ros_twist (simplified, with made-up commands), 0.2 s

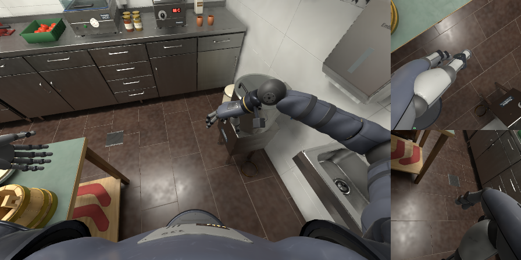R 460 -110 1059, 0 0 -100, 30 95 0, 96, tips 15 -12 123, 24 106 124, 6 107 125, -10 40 67, -21 39 60. L 347 462 1139, 47 -76 -45, -9 -54 83, 32, tips 69 -88 87, 32 -130 109, 6 -139 116, -21 -131 110, -46 -111 96. Base. Head 0 55. Camera 121 1 1527, 58 0 -82, 0 -100 0

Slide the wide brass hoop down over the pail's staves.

right_twist: {linear: {x: 0.000, y: -0.002, z: 0.000}, angular: {x: 0.00, y: 0.00, z: 0.00}}
right_gripper: {position: 0.096}
right_thumb: {thumb_x: 0.000, thumb_y: 0.000, thumb_z: 0.000}
right_index: {index_x: 0.000, index_y: 0.000, index_z: 0.000}
right_middle: {middle_x: 0.000, middle_y: 0.000, middle_z: 0.000}
right_ring: {ring_x: 0.000, ring_y: 0.000, ring_z: 0.000}
right_little: {little_x: 0.000, little_y: 0.000, little_z: 0.000}
left_twist: {linear: {x: 0.003, y: -0.003, z: 0.001}, angular: {x: 0.00, y: 0.00, z: 0.00}}
left_gripper: {position: 0.031}
left_thumb: {thumb_x: 0.000, thumb_y: 0.000, thumb_z: 0.000}
left_index: {index_x: 0.000, index_y: 0.000, index_z: 0.000}
left_middle: {middle_x: 0.000, middle_y: 0.000, middle_z: 0.000}
left_ring: {ring_x: 0.000, ring_y: 0.000, ring_z: 0.000}
left_little: {little_x: 0.000, little_y: 0.000, little_z: 0.000}
cmd_vel: {linear: {x: 0.000, y: 0.000}, angular: {z: -0.46}}
head: {pan: 0.00, tilt: 0.00}
